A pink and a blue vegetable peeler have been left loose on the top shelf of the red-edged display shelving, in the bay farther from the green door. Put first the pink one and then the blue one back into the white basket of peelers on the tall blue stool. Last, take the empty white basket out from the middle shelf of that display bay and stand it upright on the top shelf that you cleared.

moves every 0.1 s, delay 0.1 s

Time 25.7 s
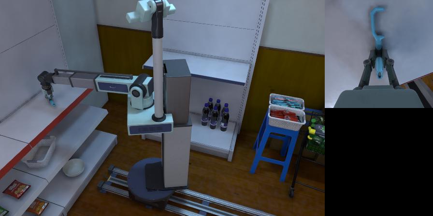C537 R277808687489598514577499564017e307750671

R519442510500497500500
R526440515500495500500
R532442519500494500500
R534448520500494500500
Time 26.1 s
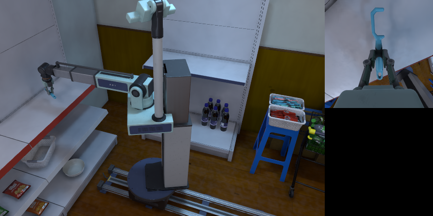C537 R282791690488598514575500566019e312734673

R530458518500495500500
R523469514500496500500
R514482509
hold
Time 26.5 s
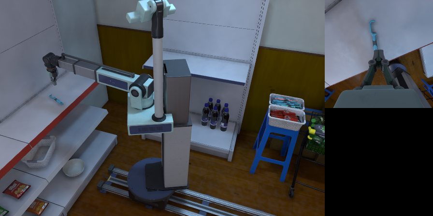C537 R291777695487598513571500570000e322721678

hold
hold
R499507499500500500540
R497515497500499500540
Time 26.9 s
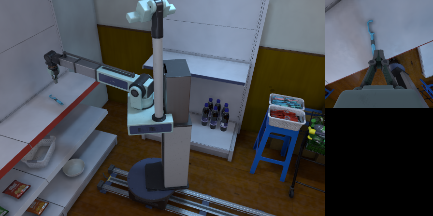C537 R294773697487598513570500571000e323720679

R494528494500499500540
R492538492500498500540
R490548490500498500540
R489553489500497500540
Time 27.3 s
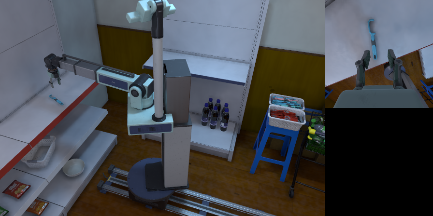C537 R292779696487598513570500572047e322726678

R491555490500497500531
R493553492
R495546495
R497537497
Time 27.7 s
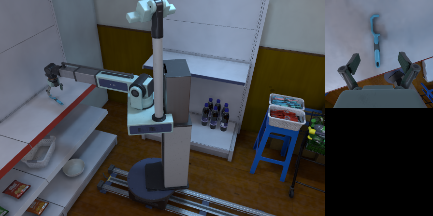C537 R289796692487598512567500574095e319741676

R498528498
R499520499
R500513499
hold
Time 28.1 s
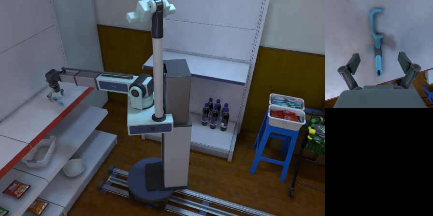C537 R288809691487598512567500574095e318750675

hold
hold
R500500500500500500460
R500500500500499500460
